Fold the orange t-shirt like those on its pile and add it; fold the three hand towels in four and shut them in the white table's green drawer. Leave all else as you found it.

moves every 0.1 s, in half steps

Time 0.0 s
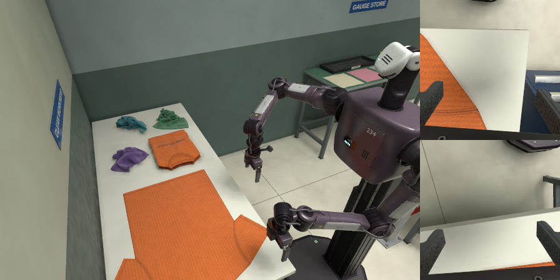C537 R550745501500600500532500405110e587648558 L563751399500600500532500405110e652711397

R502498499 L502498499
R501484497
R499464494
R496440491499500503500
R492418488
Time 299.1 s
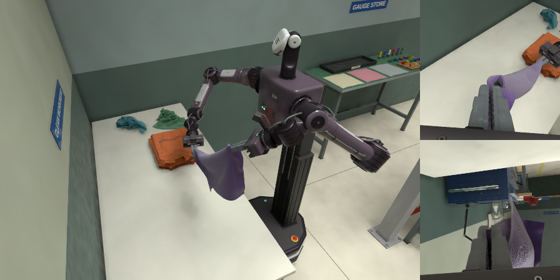C537 R475717505513532406599503515003e501658631 L517645428427557539547500588003e632643416

R485474534526496503500 L502564466498502496500
R486472531526496503500 L501564469496502497500
R486472526524496504500 L498568472496502497500
R488472521524496504500 L497568475498502496500
R491470518526496503500 L494568478498504496500
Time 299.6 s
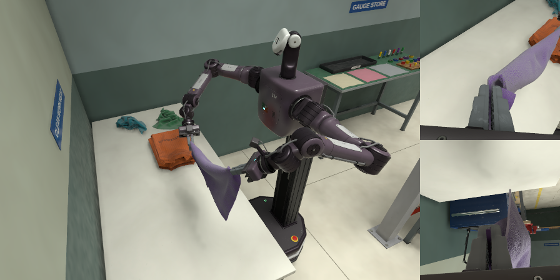C537 R471711512514552416598502518003e502647633 L517662419430560539549501587003e633646416

R493468514526498503500 L493570481498504496500
R493468514524498504500 L494572483498502496500
R493468514524496504500 L492570484496502497500
R494468511524496504500 L492568488
R496466511524498504500 L492570488499502498500
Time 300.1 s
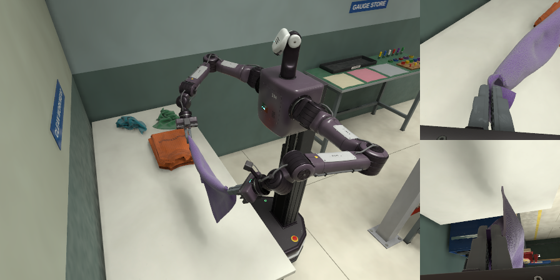C537 R469702516514571431598501520003e499638628 L514681414433563540552500586003e632646416

R498468510523498502500 L491568491498504496500
R498474505519498502500 L493552494
R500482504512498503500 L495534498
R501490506 L500514500
R503496505
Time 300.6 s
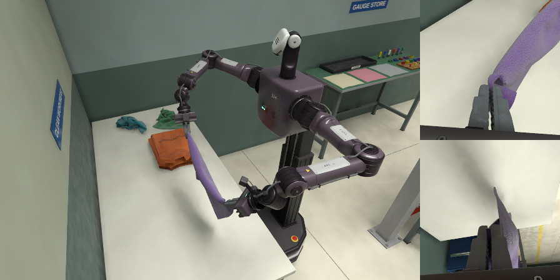C537 R468696517512582444598500522003e498631623 L512696411435564541553500585003e628645415

L503496505
hold
hold
L501498502500502500500
R501500502 L501496502
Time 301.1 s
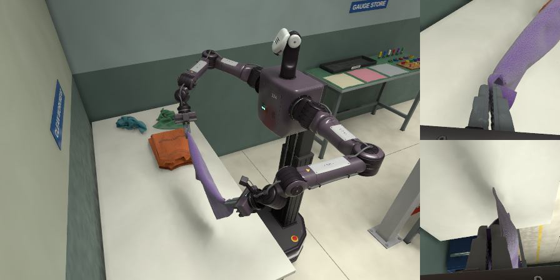C537 R468696517512582444598500522003e498631623 L512696412435564541553500585003e628645415

R501502502 L501496502
hold
hold
hold
hold
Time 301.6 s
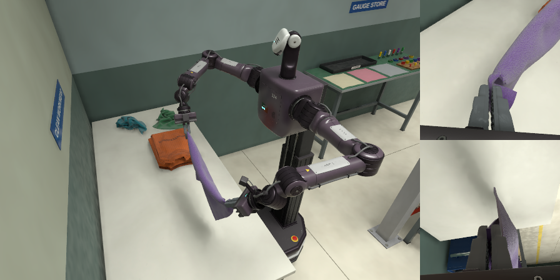C537 R468696517512582444598500522003e498631623 L512696411435564542554500584003e628645415

hold
hold
hold
hold
hold
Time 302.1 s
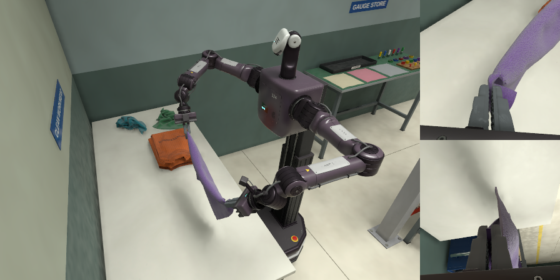C537 R468696517512582444598500522003e498631623 L512696411435564542554500584003e628645415

hold
hold
hold
hold
hold
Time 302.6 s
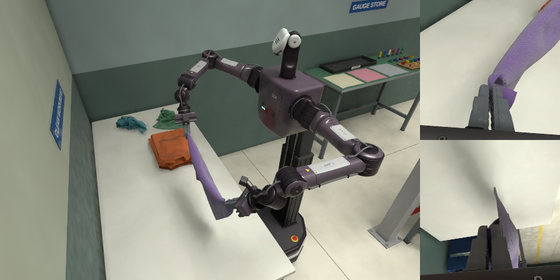C537 R468696517512582444598500522003e498631623 L512696411435564542554500584003e628645415

hold
hold
hold
hold
hold
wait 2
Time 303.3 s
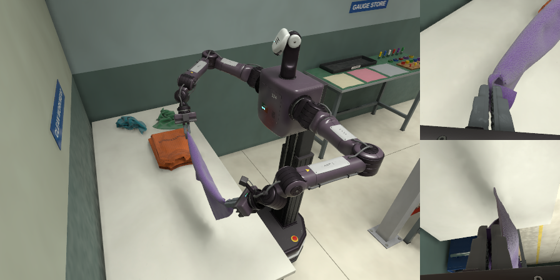C537 R468696517512582444598500522003e498631623 L512696411435564542554500584003e628645415

hold
hold
R489506496 L489506496497502499500
R473516490501498502500 L474516492496502497500
R460530486500500504500 L460530486496504495500
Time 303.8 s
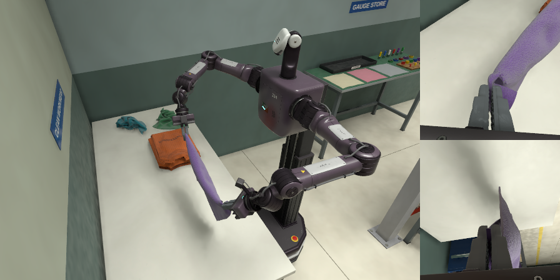C537 R465698516512582444598501522003e496631620 L509698410436565541555500584003e624644414

R455544484499500507500 L454544482496506495500
R463556487500500509500 L463556487496506495500
R477564493501500511500 L480564494493506494500
R500566504501500511500 L504566503493506494500
R521566512500500509500e498524505 L522566510496506495500
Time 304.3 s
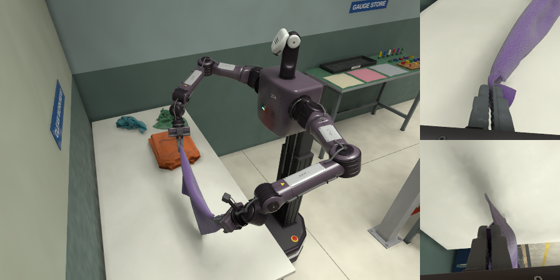C537 R458716513505583445597508522003e493637615 L502716407443571542560501580003e610643412

R532564516497500508500e501522513 L534564515496506495500
R537562518499500507500 L537560518496506495500
R538560520499502507500 L537560518496506495500
R540560519499500507500 L539560517496506495500
R540560519501500506500 L540558519496504497500
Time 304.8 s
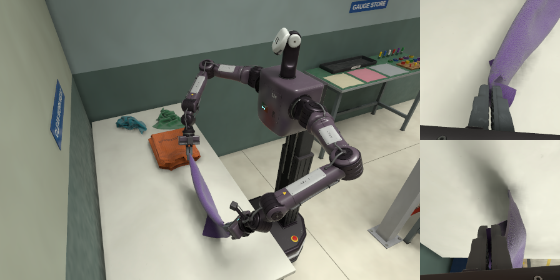C537 R468734517500583444596515522003e494644620 L511734411448574543565501576003e612646412

R542558520500500504500 L542556520496504497500
R545556521498500505500 L547556520498504496500
R548554522498500505500 L550554521498504496500
R549552524500500504500e505518511 L548552522496504497500
R549552524500500504500 L549550524496504497500
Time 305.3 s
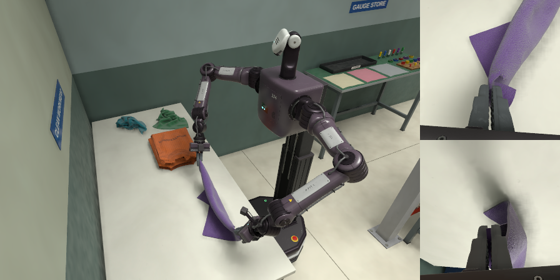C537 R480749522496583444596519521003e496651624 L524750416452577542567501574003e616650412

R550548523499500507500 L553548524496504497500
R555546523 L553544524496506497500
R556542525500500504500 L556542525498504496500
R557540528499500507500 L558540526498504496500
R559538527499500507500e521536521 L561536527496506497500
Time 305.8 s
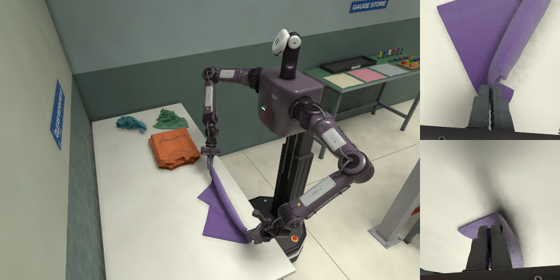C537 R495762528492582444595524521003e500658628 L539762423456579542570501571003e622652413

R561536527499500507500e519532517 L561534527496506497500
R562532528499502507500e518528516 L562532528496506495500
R561528527501502506500e524534522 L561528527496504495500
R550520523500500504500 L550518523498504496500
R537512518 L537510518498504496500
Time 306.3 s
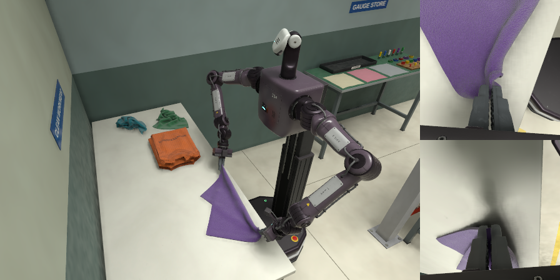C537 R511769535488582444594528521003e506666634 L554769429461582542573500568003e628652415

R520506510499500503500 L520504510
hold
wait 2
L501498502
hold
hold
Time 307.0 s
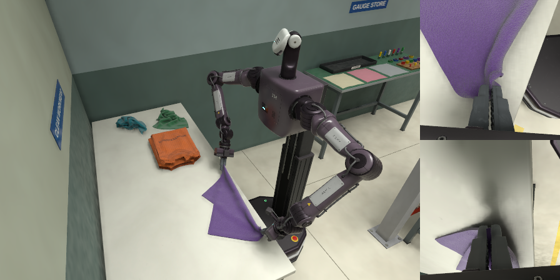C537 R512770535487582444593529520003e506667635 L556770430462582542574500568003e629652415

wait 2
L503500501500500500510
L502498499500500500526
L502492495496506500500
L501480488491512500529
L493452481488520497500
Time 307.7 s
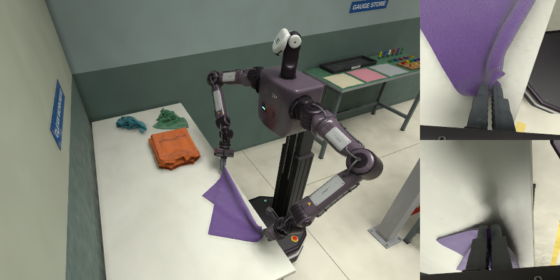C537 R512770535487582444593529520003e506667635 L556768428463584541577502564012e630651415

L484430476484524494523
L476436476482528495500
L468456480482530495500
L464480490481528493500
L464496499481528493500
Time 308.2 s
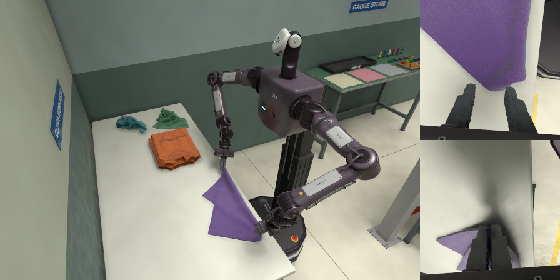C537 R512770535487582444593529520003e506667635 L549755422477591534590507542035e626650414

L458506509480528496500
L449508513480528496500
L438510518481528493500
L429512522481528493500
L422516526480528496500
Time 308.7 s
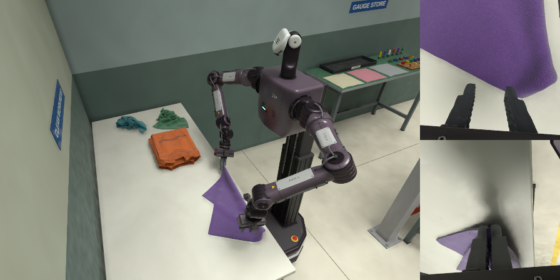C537 R512770535487582444593529520003e506667635 L533758425490597522599507515035e604650412

L417518526480528496500
L414518529482526495500
L412518530483526497500
L414520529483524497500
L418522527483522497500
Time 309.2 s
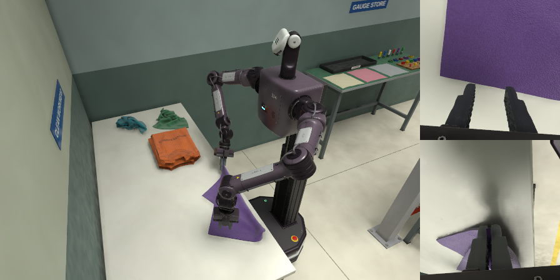C537 R512770535487582444593529520003e506667635 L509764433498600507599503489035e573653420

L431520523488518497500e411510559
L453512518491514500500e434504547
L477504508e464500526
L496500502498502501500
hold
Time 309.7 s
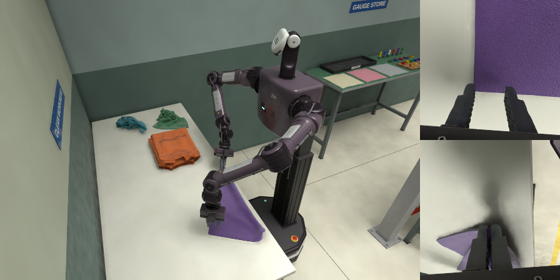C537 R512770536487582444594529520003e506667635 L498768437500600500598500478035e559654430

L504498498
hold
hold
hold
L504498500
hold
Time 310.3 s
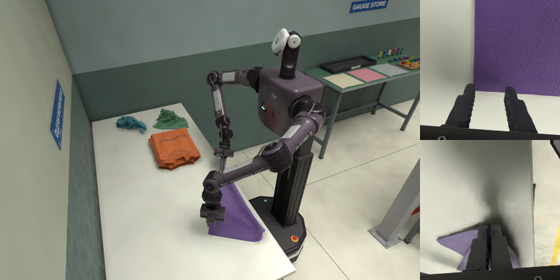C537 R512770536487582444593529520003e506667635 L498767437500600500598500478035e559654430

hold
hold
L504518500
L504536500
L504542500
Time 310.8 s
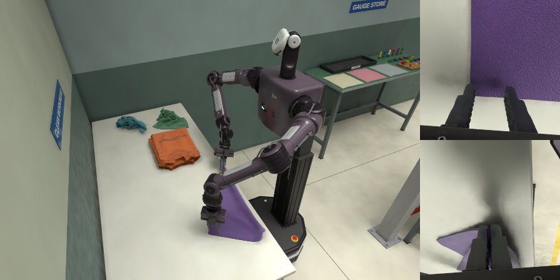C537 R512770536487582444593529520003e506667635 L498773436500600500598500478035e558656431

L504538498
L504522498
L503506501
hold
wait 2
L503500501
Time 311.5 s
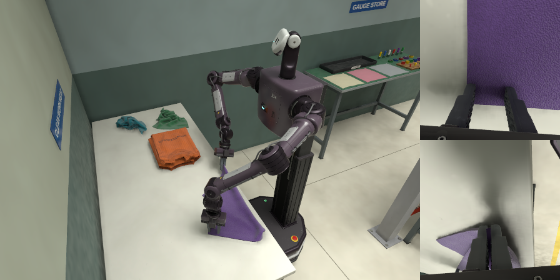C537 R512770536487582444593529520003e506667635 L499777436500600500598500478035e557660432

L503502501
L502504499
L503504501
L503504501
hold
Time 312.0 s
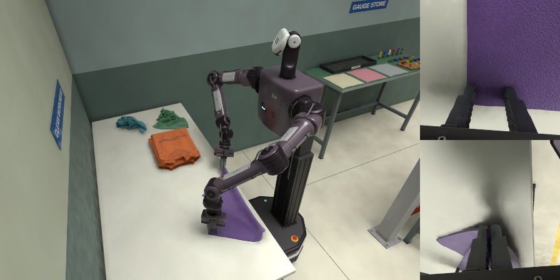C537 R512770536487582444593529520003e506667635 L498778436500600500598500478035e557660433

L503504501
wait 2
L503504501500498500492
hold
L503504501500500500500
hold
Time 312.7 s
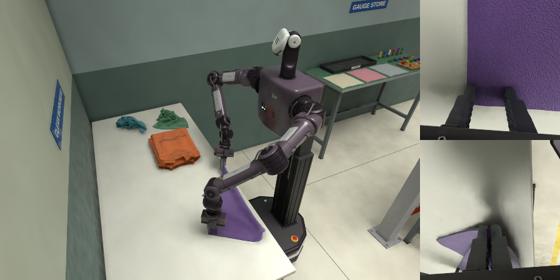C537 R512770536487582444593529520003e506667635 L498778436500600500598500479030e557660433

hold
L504506498500500500497
hold
L504504500
L504504500500500500493
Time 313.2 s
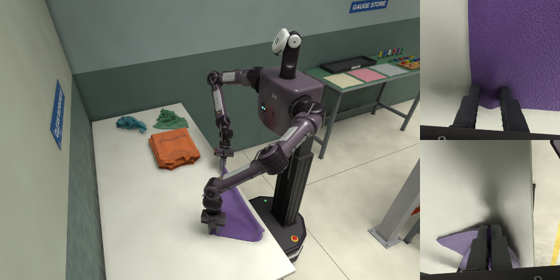C537 R512770536487582444593529520003e506667635 L498778436500600500598500479018e557660433

hold
L504506498
hold
L504504498500500500493
hold
L504504498500500500496
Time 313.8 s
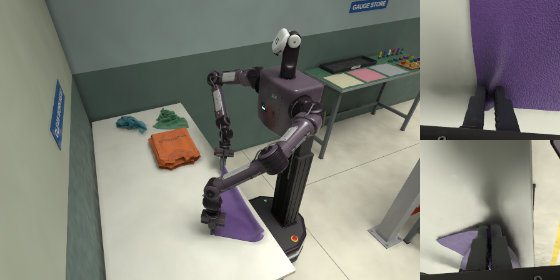C537 R512770536487582444593529520003e506667635 L498778436500600500598500479006e556660433

hold
L504506500500500500497
hold
L504504498
hold
hold
hold
L504506500
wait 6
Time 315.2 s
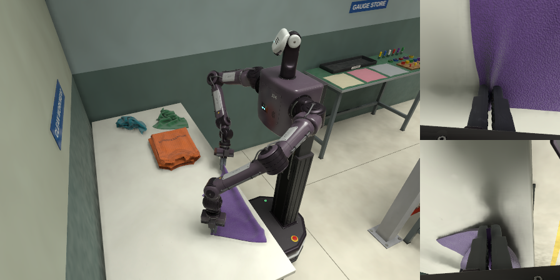C537 R512770536487582444593529520003e506667635 L498778436500600500598500479004e556660433

R495486494498500501500 L507490497498496505500
R486470489496500500500 L509472491497492508500
R476454482494502501500 L508452485497488512500
R468444475492502502500 L508436483495486513500
R465442472492502502500 L509432481495486513500
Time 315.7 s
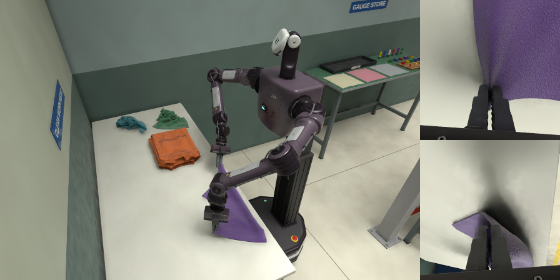C537 R505759531486578440594530518003e507664637 L500767433491600496599508488004e564654425

R465442472494500501500 L507432481495486513500e540460472
R463442473494502501500 L506434480497486512500e539462475
R460442472491502500500 L505434478498486514500
R460442472491502500500e490478493 L505434478499486516500
R461442470492504502500 L503432479498486519500
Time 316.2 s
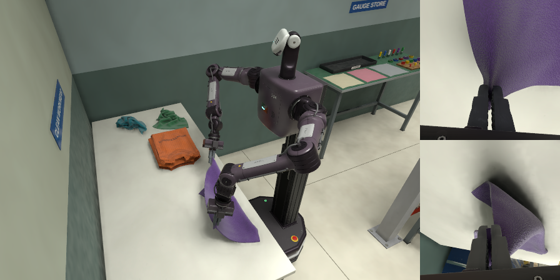C537 R494743523485574434594531514003e506658637 L501748427478597492598522500004e578644418

R463444469492504502500 L502436477498484519500
R461444470492504502500 L502438477500486518500
R460444470492504502500 L502436477499486516500
R460444470491502500500 L502436475499486516500
R460444470491502500500 L501436478499486516500
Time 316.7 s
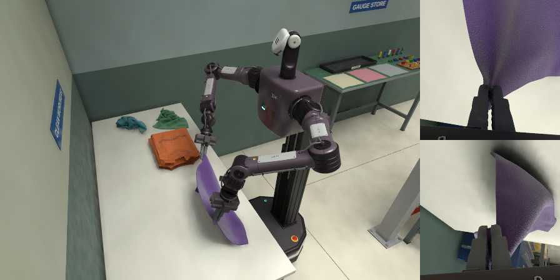C537 R483728514483569429594532509003e503654635 L501731420464592486592538513004e593640413

R460444470490504502500 L501436478499486516500
R462444471490504502500e488486484 L501436478500486518500
R461442474491504500500e487482482 L501436478499486521500
R459440475491504500500e488482484 L497436479498486519500
R460442477492504502500 L496438482499488516500
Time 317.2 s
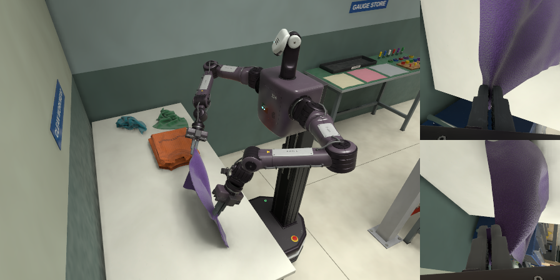C537 R472713506480563425594533503003e500650631 L500714414451585480582552524004e605639412

R461442478491502500500 L495438485499490516500
R460440481491502500500 L495438485499492516500
R461440483493502499500 L493436486499494516500
R463440482493502499500 L493440486497494517500
R472450487491504500500 L493452490498494514500
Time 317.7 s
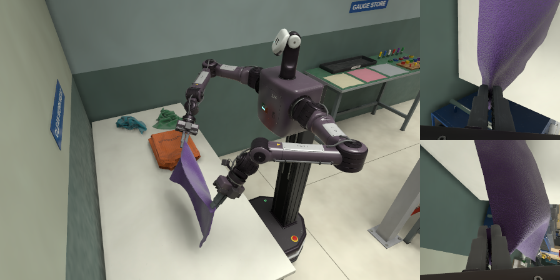C537 R461697501480557421595532499003e498646628 L498698409441577475572564528004e612639412

R481464493 L493466494499496512500e503492501
R490478498 L496480500499498507500
R498492501498500501500
hold
hold
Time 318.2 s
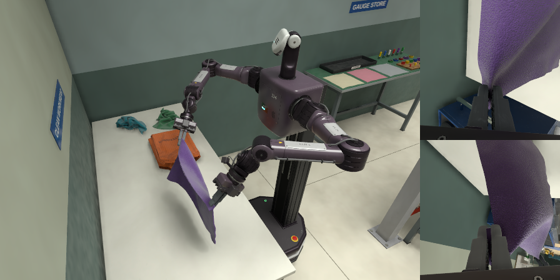C537 R459694500479556420595533498003e498645627 L497694409439575474569567529004e614638412

hold
hold
hold
R502498504
hold
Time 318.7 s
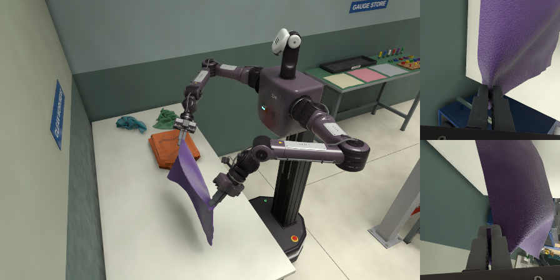C537 R459694500479556420595533498003e498645627 L497694409439575474569567529004e614638412

hold
hold
hold
hold
hold
